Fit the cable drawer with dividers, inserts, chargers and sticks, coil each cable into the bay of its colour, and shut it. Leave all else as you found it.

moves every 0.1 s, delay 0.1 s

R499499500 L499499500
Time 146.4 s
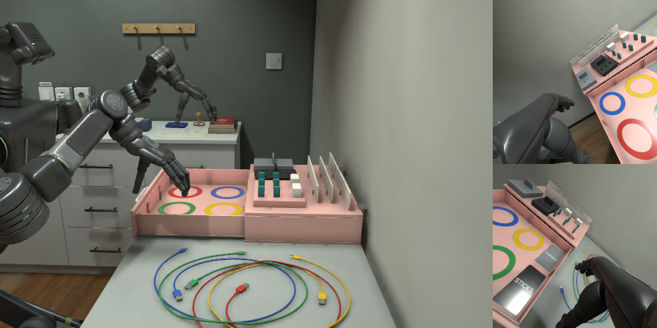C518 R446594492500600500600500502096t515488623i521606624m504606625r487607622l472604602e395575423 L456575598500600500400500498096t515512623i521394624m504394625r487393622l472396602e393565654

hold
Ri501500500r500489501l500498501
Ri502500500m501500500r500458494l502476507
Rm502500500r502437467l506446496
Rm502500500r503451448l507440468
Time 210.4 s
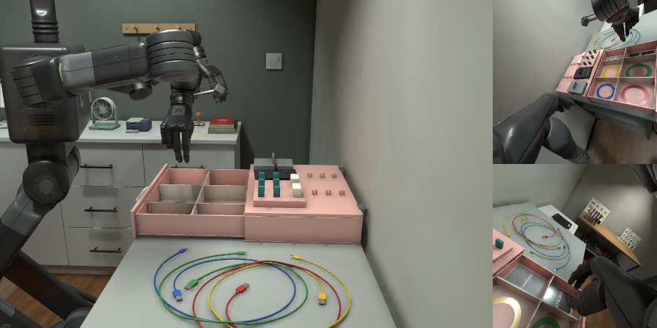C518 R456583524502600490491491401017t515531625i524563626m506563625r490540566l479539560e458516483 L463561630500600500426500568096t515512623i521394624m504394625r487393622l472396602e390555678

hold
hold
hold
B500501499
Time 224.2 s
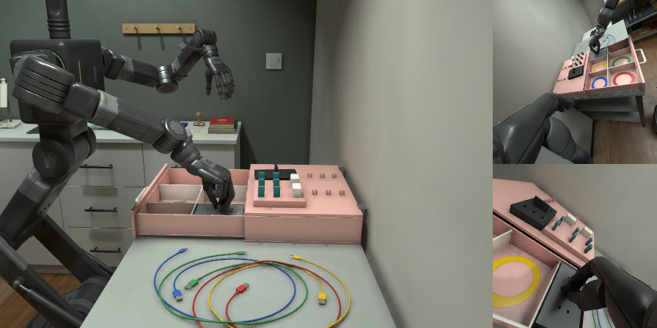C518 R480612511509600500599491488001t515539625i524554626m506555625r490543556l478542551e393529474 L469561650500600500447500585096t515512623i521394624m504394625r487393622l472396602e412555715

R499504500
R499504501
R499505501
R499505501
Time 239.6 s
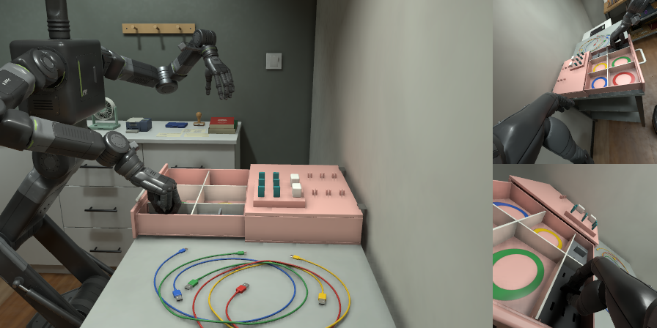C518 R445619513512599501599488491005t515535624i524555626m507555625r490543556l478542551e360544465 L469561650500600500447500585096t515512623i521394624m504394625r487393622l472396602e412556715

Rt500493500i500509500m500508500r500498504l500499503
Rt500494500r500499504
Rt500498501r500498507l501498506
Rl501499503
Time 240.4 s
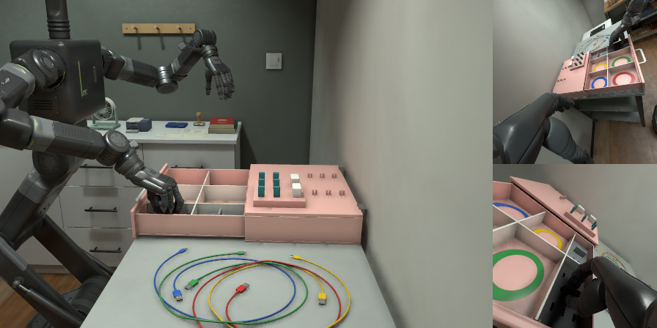C518 R445618513512599501599488490018t515530625i524564626m506564625r490541564l478540558e360543465 L469561650500600500447500585096t515512623i521394624m504394625r487393622l472396602e412556715

R499469500r500500502l501500501
R499467501
R500471501
R500479501
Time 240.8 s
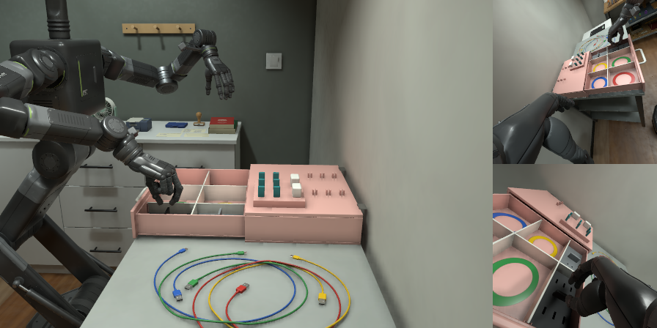C518 R445608513513599501599488490018t515530625i524564626m506564625r490541566l479540559e358538464 L469561650500600500447500585096t515512623i521394624m504394625r487393622l472396602e412556715

R500487500
hold
hold
hold
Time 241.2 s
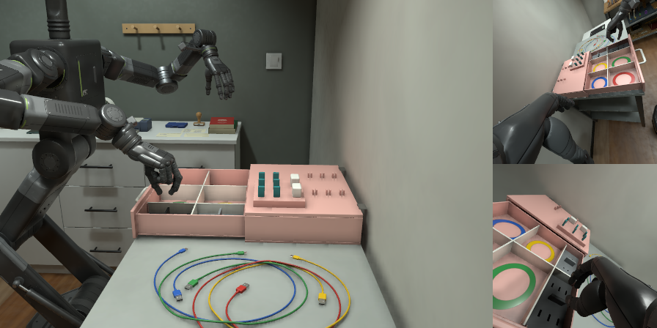C518 R445602513512599501599488491018t515530625i524564626m506564625r490541566l479540559e357536464 L469561650500600500447500585096t515512623i521394624m504394625r487393622l472396602e412556715

Rt500499500
Rt500495501i499506502m500497498
Rt500483502i498520503m499485486
Rt500469501i497531501m499480468
Rt501467498i494532496m500487461
Rt500475496i494521495m501495470
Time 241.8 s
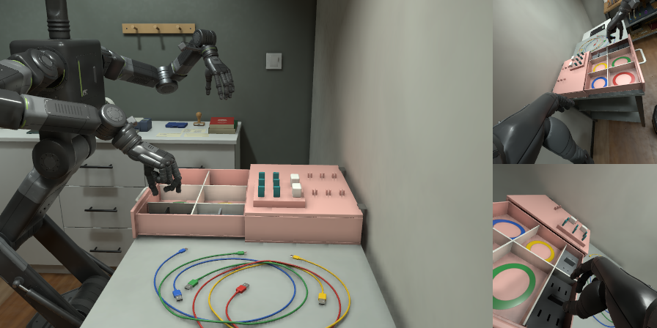C518 R445602513512599501599488491038t515513627i522585629m505548608r490541566l479540559e357536464 L469561650500600500447500585096t515512623i521394624m504394625r487393622l472396602e412556715

Rt500487497i495510497m501501483
Rm500500492
Rm500500496
R501499501t500502500i499494501
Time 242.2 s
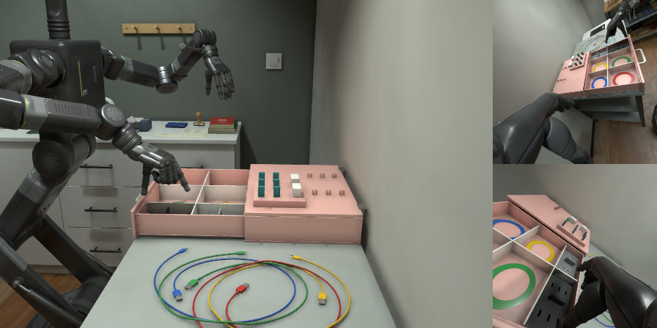C518 R445602513512599501599488491071t515488623i516605624m506544576r490541566l479540559e357536464 L469561650500600500447500585096t515512623i521394624m504394625r487393622l472396602e412556715

R506498501t500508501i499488501
R514497501t500512501i500484501
R527495501t500515501i500487500
R537494500499499500500t500513500i500487500
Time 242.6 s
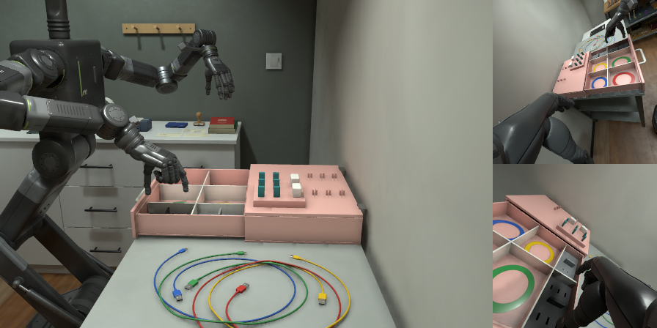C518 R447602513512599501599488490057t515496624i515592625m506544574r490541566l479540559e358538464 L469561650500600500447500585096t515512623i521394624m504394625r487393622l472396602e412556715

R544493500t500512500i500488500
R546492501t500512500i500488500
R546492501t500511500i500495500
R546492501t500510500i500495500
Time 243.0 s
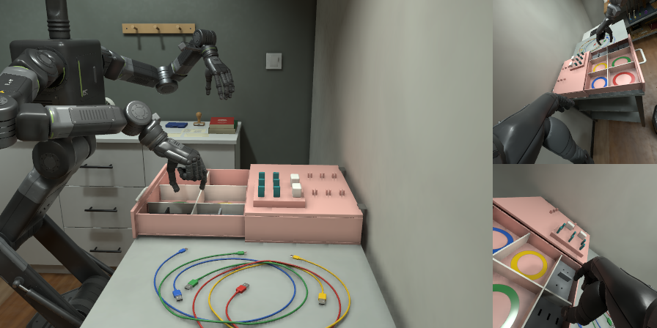C518 R465599513512599501599488492030t515514624i515575625m506543574r490541566l479540559e373550469 L469561650500600500447500585096t515512623i521394624m504394625r487393622l472396602e412556715

R545492501499499500500t500499500
R545491501t501503499i501491499m500500499r500500498l500500499
R546491501t500503500i500498500m500500501r500499500l500499500
R546492500t500504500i500498500m500500501
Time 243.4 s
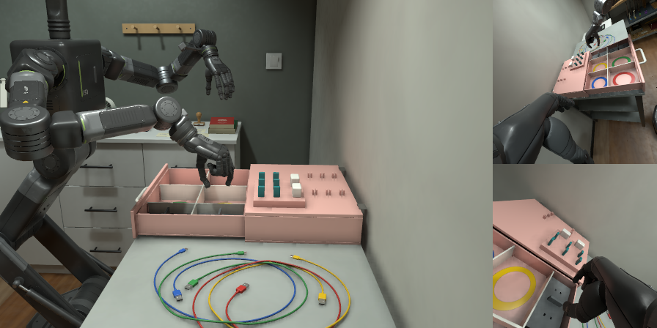C518 R481597513511599500599489493023t515518624i515570625m506543574r490541566l479540559e384555474 L469561650500600500447500585096t515512623i521394624m504394625r487393622l472396602e412556715

R545492500499499499500t500508499i500494499m500500498r500500498l500500499
R544492500t499500500i499500500m500501500r500501500l500500501
R544492501t500499500i500503500m500500501r500500501
R545492501
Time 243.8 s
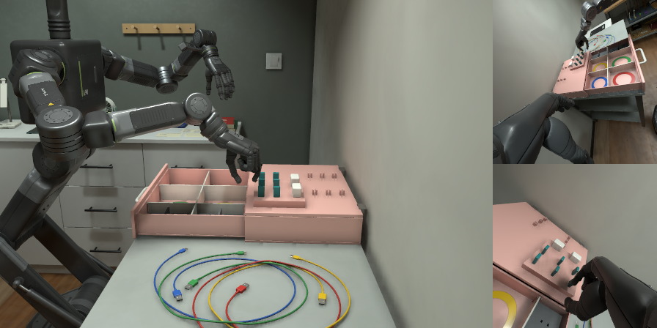C518 R500594513511599500599489494014t515525624i515566625m506543573r490540565l478539559e398557482 L469561650500600500447500585096t515512623i521394624m504394625r487393622l472396602e412556715

R546491500i500502500
R545492500499499499500
R545493500
R541497500
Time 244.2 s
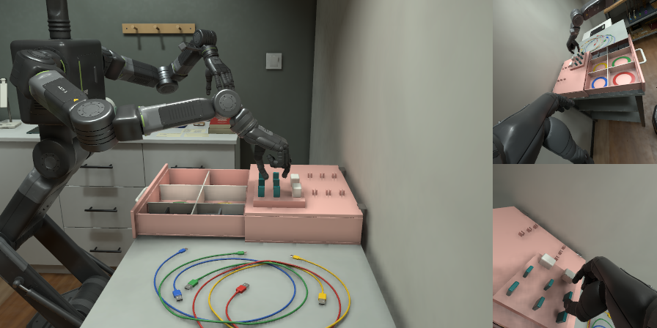C518 R518591513511599500599489494019t515523624i516570625m506543575r490540566l478539560e413554494 L469561650500600500447500585096t515512623i521394624m504394625r487393622l472396602e412556715

R527503500
R512509500
hold
R499503498
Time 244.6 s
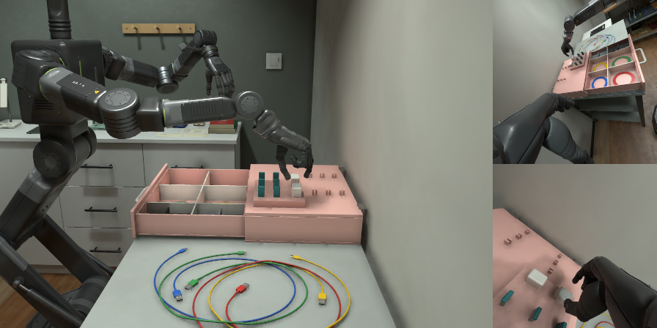C518 R530593513512599499599488495019t515523624i515570625m506543575r490540566l478539560e422551506 L469561650500600500447500585096t515512623i521394624m504394625r487393622l472396602e411556715

hold
hold
hold
hold
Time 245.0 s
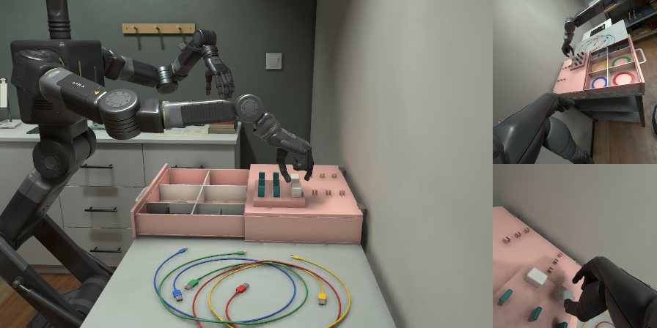C518 R531594513512599499599488495019t515523624i515570625m506543575r490540566l478539560e422551506 L469561650500600500447500585096t515512623i521394624m504394625r487393622l472396602e411556715

R498498500
hold
hold
R498499500
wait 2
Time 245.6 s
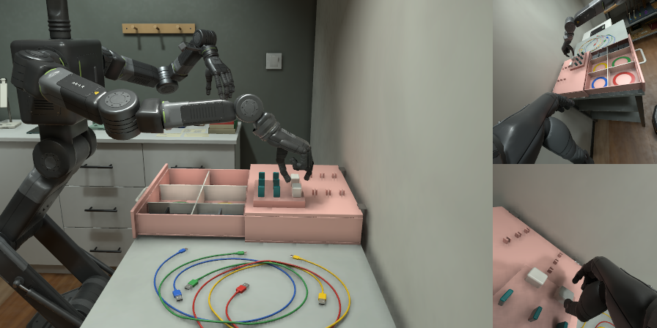C518 R530594513512599499599488495019t515523624i515570625m506543575r490540566l478539560e422551506 L469561650500600500447500585096t515512623i521394624m504394625r487393622l472396602e411556715

hold
R499504499
R499510499
R498515499
R498514500
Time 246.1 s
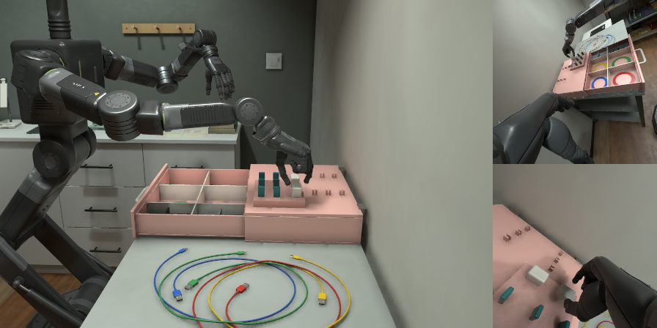C518 R530597512512599499599488495019t515523624i515570625m506543575r490540566l478539560e422552506 L469561650500600500447500585096t515512623i521394624m504394625r487393622l472396602e412556715

R499508500
hold
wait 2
Rt500504500i500497500
hold
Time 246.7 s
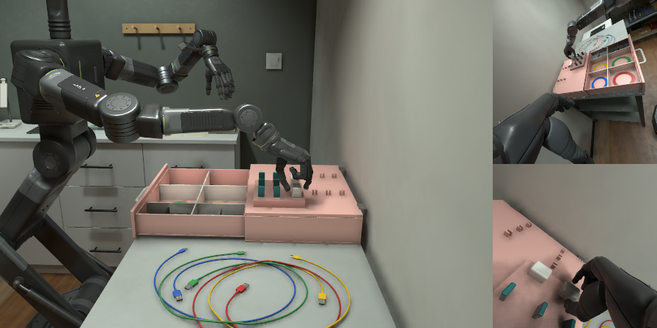C518 R530600512512599499599488495019t515523624i515570625m506543575r490540566l478539560e422553507 L469561650500600500447500585096t515512623i521394624m504394625r487393622l472396602e412556715

Rt500504500i500496500
Rt500503500i500496500
Rt500503500
Rt500503500i500496500
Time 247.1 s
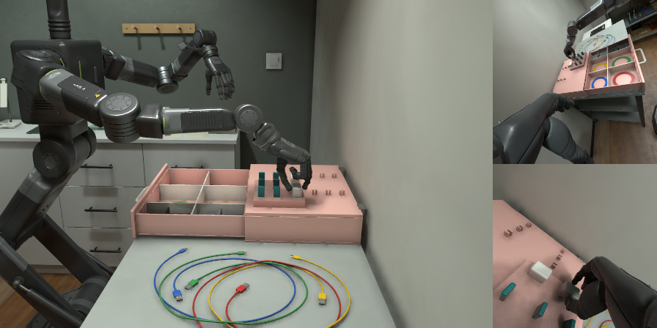C518 R530600512512599499599488495012t515527624i516566625m506543575r490540566l478539560e422553507 L469561650500600500447500585096t515512623i521394624m504394625r487393622l472396602e412556715

Rt500499500i500496500
Rt500502500i500498500
Rt500507498i500494498m500500498r500501498l501501498
Rt501513497i501490497m500500497r500500497
Rt501513496m500500497r500500497l501501497
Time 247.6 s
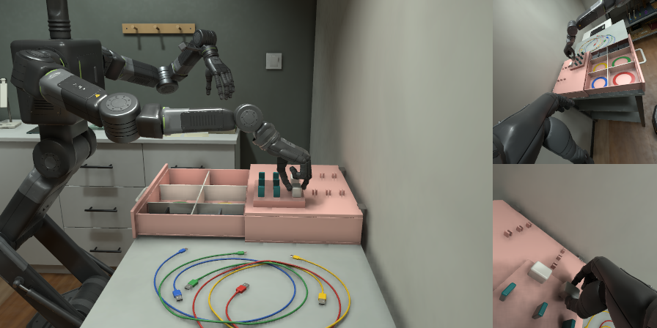C518 R530599512512599499599488495010t515529624i515563625m506543573r490540565l479540558e422553507 L469561650500600500447500585096t515512623i521394624m504394625r487393622l472396602e412556715

Rt501513497i502489497m500500497r500500497
Rm500500497r500500497l501500498
Ri502488496m500500497r500500497l500500498
Rm500500497r500500497l500500498
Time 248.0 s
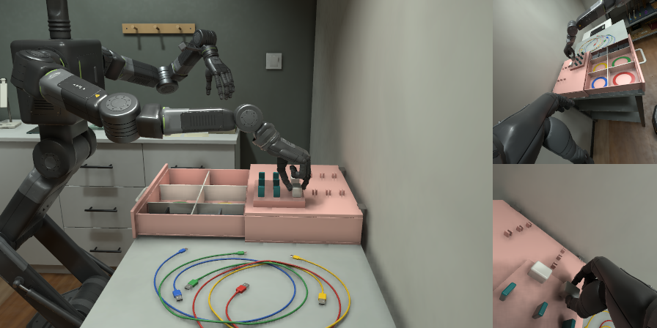C518 R530600512512599499599488495009t515530624i516564625m506543569r490540561l479540556e422553507 L469561650500600500447500585096t515512623i521394624m504394625r487393622l472396602e412556715

hold
R499496500m500500497r500501497l500501498
R499490500
R498479500i501489497m500500497r500501498l500501498
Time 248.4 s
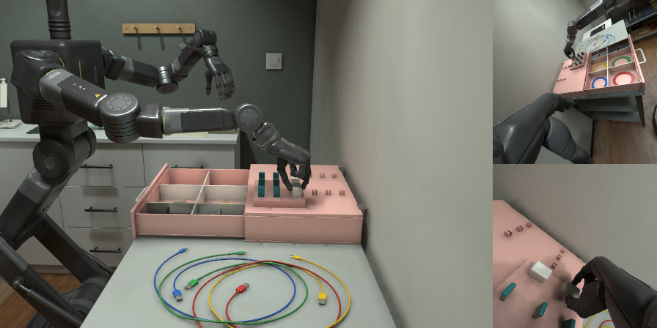C518 R530599512512599499599488495009t515529624i516563625m506544566r490541558l478541553e422553507 L469561650500600500447500585096t515512623i521394624m504394625r487393622l472396602e412556715

R498466500
R488460499
R470465498m500501499r500501499l500501499
R454479497500500501500e468506459
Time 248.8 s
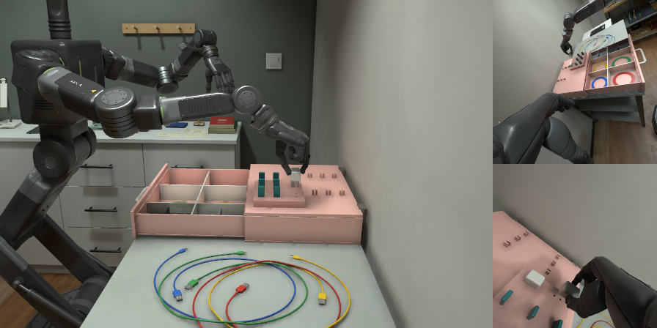C518 R528587512512599499599487495009t515530624i515564625m506544564r490541557l478541552e421549503 L469561650500600500447500585096t515512623i521394624m504394625r487393622l472396602e411556715

R445495497e462511459
R443505497501501501500m500501499r499501499e459511462
R442510497
R446512498501500502500
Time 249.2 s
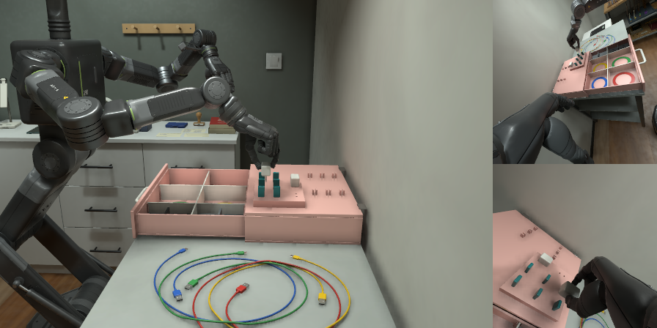C518 R507585511512599499599488494010t515530624i515564625m506545563r490542556l478542551e406552487 L469561650500600500447500585096t515512623i521394624m504394625r487393622l472396602e412556715

R453517499500500502500
R465520499
R475525499
R485526500
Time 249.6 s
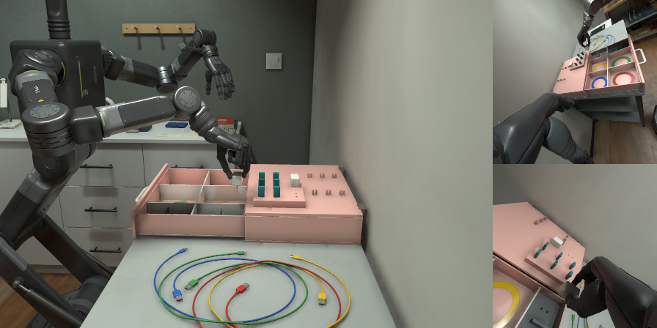C518 R490593511511599499599489494010t515530624i515564625m506545562r490543556l478542551e390554476 L469561650500600500447500585096t515512623i521394624m504394625r487393622l472396602e412556715

R492528500
R497528501
R498529500
R499526501
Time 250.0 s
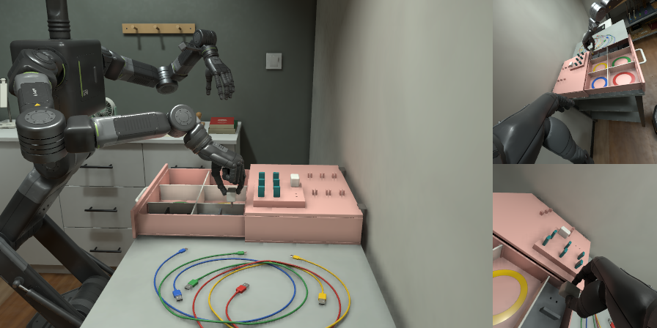C518 R488605511510599499599490494010t515530624i515564625m506545562r490543556l478542551e388557477 L469561650500600500447500585096t515512623i521394624m504394625r487393622l472396602e412556715

R499521500
R499512500
R499505500
hold
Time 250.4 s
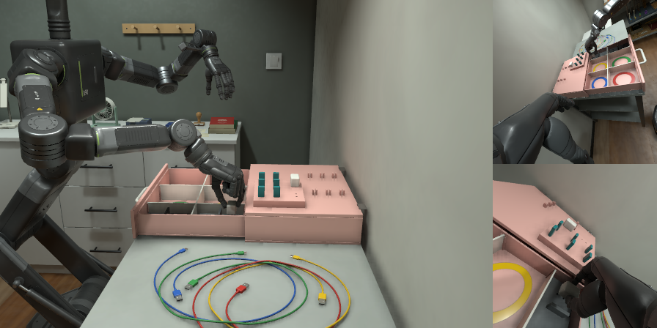C518 R488611510510599499599490494010t515530624i515564625m506545562r490543556l478542551e388560477 L469561650500600500447500585096t515512623i521394624m504394625r487393622l472396602e412556715

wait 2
R499499500
R499500500
R498502500
R498504501
R499505501
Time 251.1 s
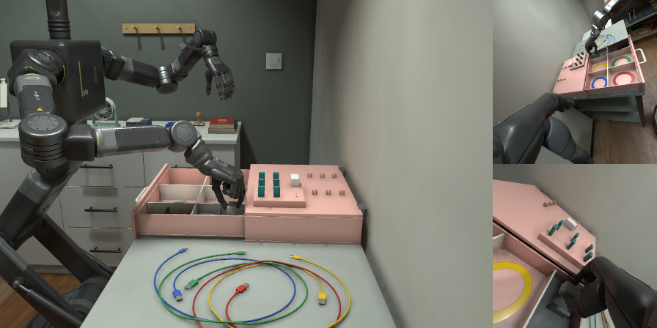C518 R488612511510599499599490494010t515530624i515564625m506545562r490543556l478542551e388560477 L469561650500600500447500585096t515512623i521394624m504394625r487393622l472396602e412556715

R499505501
R499505500
R499505500
R499505500
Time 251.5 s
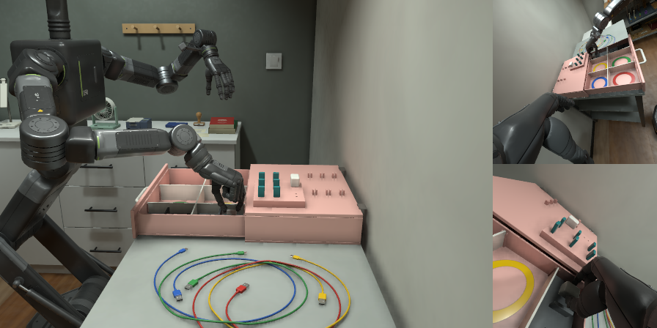C518 R488615511510599499599490494010t515530624i515564625m506545562r490543556l478542551e388561478 L469561650500600500447500585096t515512623i521394624m504394625r487393622l472396602e412556715

R499505500
R499504500
R499502500
hold
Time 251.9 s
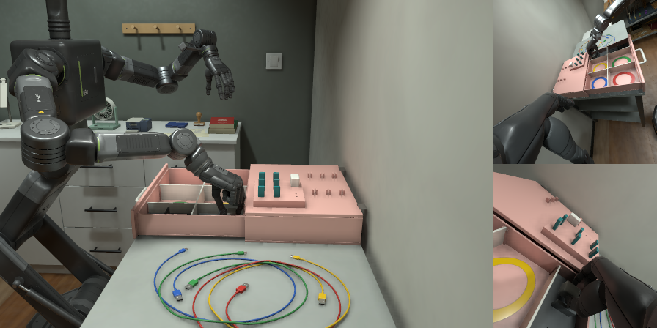C518 R488617511510599499599490494010t515530624i515564625m506545562r490543556l478542551e388562478 L469561650500600500447500585096t515512623i521394624m504394625r487393622l472396602e412556715

hold
R499499500t500506498i501494498
R499498500t500499500i500499500
Ri500501500
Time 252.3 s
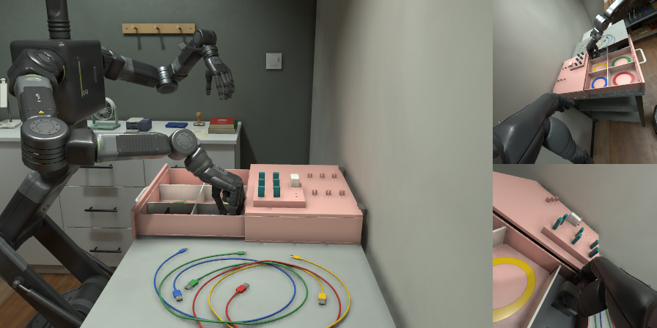C518 R488617511510599499599490494011t515529624i515565625m506545562r490543556l478542551e388562478 L469561650500600500447500585096t515512623i521394624m504394625r487393622l472396602e412556715

Rt500498500i500501500
R499498500t500498500i500502500
Rt500497500i500502500
Rt500497500
Rt500497500
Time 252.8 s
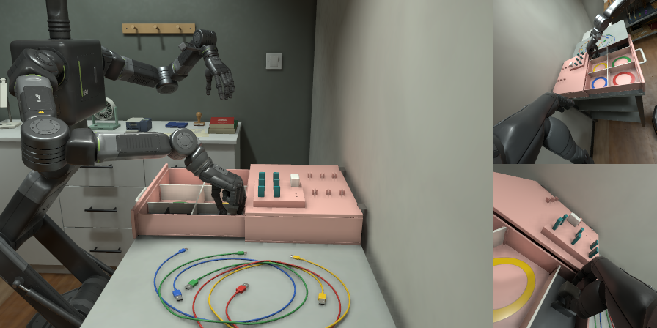C518 R488617511510599499599490494013t515528624i515567625m506545562r490543556l478542551e388562478 L469561650500600500447500585096t515512623i521394624m504394625r487393622l472396602e412556715

Rt500496501
R499496500t499493501i500503500m500499503r500499502l500499501
R498491500t499492501m500499506r501497503l501497503
R498480500r500498506l500499503
